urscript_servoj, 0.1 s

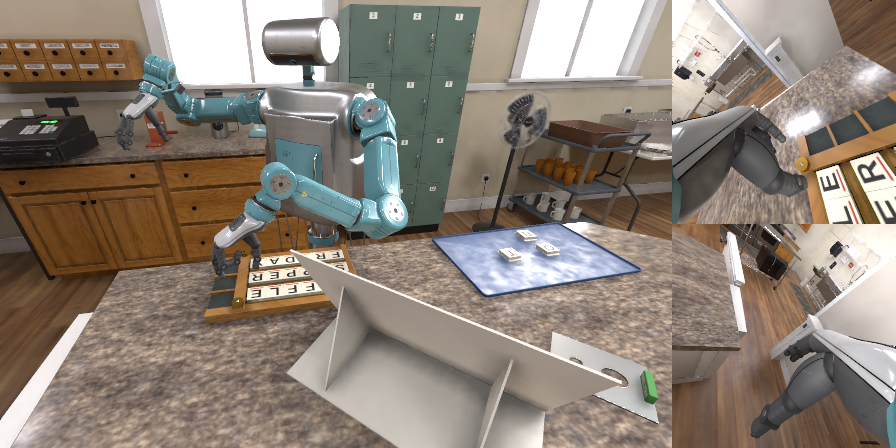R joints 68 73 -29 125 76 -97 42, 421 -342 314, 0 0 -100, 100 0 0, 96, tips 15 -12 123, 21 106 124, 4 106 125. L joints 45 30 -31 104 42 -85 11, 534 175 126, 1 0 -100, -89 45 -1, 39, tips 15 -10 124, 15 -84 125, 7 -43 74. Torso joints 369. Base. Camera 864 675 542, -72 -51 -48, -57 82 -1
servoj([1.1789, 1.2661, -0.5135, 2.1840, 1.3202, -1.6897, 0.7398]) # right
rq_move(0) # right
set_thumb([0.015, -0.012, 0.123]) # right
set_index([0.021, 0.106, 0.124]) # right
set_middle([0.004, 0.106, 0.125]) # right
servoj([0.7929, 0.5277, -0.5372, 1.8234, 0.7413, -1.4756, 0.1998]) # left
rq_move(151) # left
set_thumb([0.015, -0.010, 0.124]) # left
set_index([0.015, -0.084, 0.125]) # left
set_middle([0.007, -0.043, 0.074]) # left
set_torso([0.369])
set_base([0.000, 0.000, 0.0000])

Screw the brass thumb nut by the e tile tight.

servoj([0.8223, 0.5356, -0.5227, 1.9411, 0.7687, -1.5940, 0.2770]) # left
rq_move(150) # left
set_thumb([0.016, -0.009, 0.124]) # left
